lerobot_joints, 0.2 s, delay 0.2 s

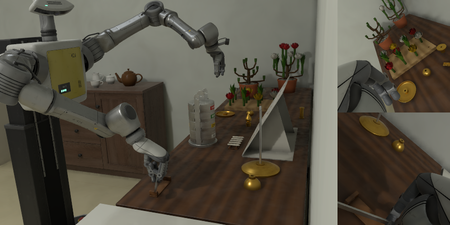R joints 72 67 -101 114 38 -44 82, 629 -257 50, -11 1 -99, 98 15 -10, 0, tips 18 44 134, 20 58 135, 7 47 70, -12 40 67. L joints 111 70 -122 98 85 -86 132, 663 484 280, 0 0 -100, -1 -100 0, 39, tips 14 -23 134, 25 -79 135, 7 -79 135, -11 -80 131. Torso joints 680. Base. Camera 1074 -1164 531, -38 89 -25, 92 37 -7
{"right_j1.pos": 72.2, "right_j2.pos": 67.5, "right_j3.pos": -101.2, "right_j4.pos": 114.2, "right_j5.pos": 38.4, "right_j6.pos": -43.8, "right_j7.pos": 81.5, "right_grip.pos": 0, "right_thumb_x.pos": 17.5, "right_thumb_y.pos": 44.3, "right_thumb_z.pos": 133.7, "right_index_x.pos": 19.6, "right_index_y.pos": 57.9, "right_index_z.pos": 135.0, "right_middle_x.pos": 7.1, "right_middle_y.pos": 47.2, "right_middle_z.pos": 70.3, "right_ring_x.pos": -11.6, "right_ring_y.pos": 40.3, "right_ring_z.pos": 66.8, "left_j1.pos": 111.2, "left_j2.pos": 70.1, "left_j3.pos": -122.2, "left_j4.pos": 97.8, "left_j5.pos": 85.3, "left_j6.pos": -86.3, "left_j7.pos": 131.9, "left_grip.pos": 38, "left_thumb_x.pos": 14.0, "left_thumb_y.pos": -23.0, "left_thumb_z.pos": 134.2, "left_index_x.pos": 25.0, "left_index_y.pos": -78.6, "left_index_z.pos": 135.5, "left_middle_x.pos": 6.6, "left_middle_y.pos": -78.6, "left_middle_z.pos": 135.4, "left_ring_x.pos": -10.9, "left_ring_y.pos": -79.7, "left_ring_z.pos": 131.3, "t1.pos": 680.0, "forward.pos": 0.0, "left.pos": 0.0, "turn_left.pos": 0.0}

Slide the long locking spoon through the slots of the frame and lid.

{"right_j1.pos": 79.6, "right_j2.pos": 63.7, "right_j3.pos": -105.0, "right_j4.pos": 108.5, "right_j5.pos": 62.8, "right_j6.pos": -45.1, "right_j7.pos": 72.7, "right_grip.pos": 0, "right_thumb_x.pos": 18.5, "right_thumb_y.pos": 59.1, "right_thumb_z.pos": 128.5, "right_index_x.pos": 20.3, "right_index_y.pos": 44.4, "right_index_z.pos": 129.2, "right_middle_x.pos": 7.1, "right_middle_y.pos": 47.2, "right_middle_z.pos": 70.6, "right_ring_x.pos": -11.6, "right_ring_y.pos": 40.2, "right_ring_z.pos": 66.8, "left_j1.pos": 111.0, "left_j2.pos": 70.1, "left_j3.pos": -122.2, "left_j4.pos": 97.9, "left_j5.pos": 85.2, "left_j6.pos": -86.1, "left_j7.pos": 132.1, "left_grip.pos": 38, "left_thumb_x.pos": 13.9, "left_thumb_y.pos": -22.7, "left_thumb_z.pos": 134.2, "left_index_x.pos": 24.5, "left_index_y.pos": -78.5, "left_index_z.pos": 135.5, "left_middle_x.pos": 6.6, "left_middle_y.pos": -78.8, "left_middle_z.pos": 135.4, "left_ring_x.pos": -10.9, "left_ring_y.pos": -79.6, "left_ring_z.pos": 131.3, "t1.pos": 682.0, "forward.pos": 0.1, "left.pos": -0.1, "turn_left.pos": 0.0}
